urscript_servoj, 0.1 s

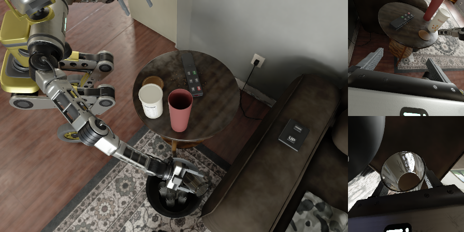R joints 63 57 -121 41 -57 -28 -138, 569 -651 423, 87 -39 -29, 49 62 61, 76. L joints 50 35 -18 124 -97 86 6, 422 84 745, 36 -77 -53, -87 -48 11, 110. Torso joints 16. Camera 444 -819 1430, 7 45 -89, 99 -15 0
servoj([1.0982, 0.9874, -2.1074, 0.7237, -0.9977, -0.4854, -2.4009]) # right
rq_move(80) # right
servoj([0.8741, 0.6103, -0.3058, 2.1611, -1.6942, 1.5030, 0.1042]) # left
rq_move(0) # left
set_torso([0.016])

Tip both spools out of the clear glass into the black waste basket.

servoj([1.2673, 1.2051, -2.0921, 0.9701, -1.1663, -0.3653, -2.2740]) # right
rq_move(93) # right
servoj([0.8733, 0.6109, -0.3048, 2.1619, -1.6938, 1.5029, 0.1042]) # left
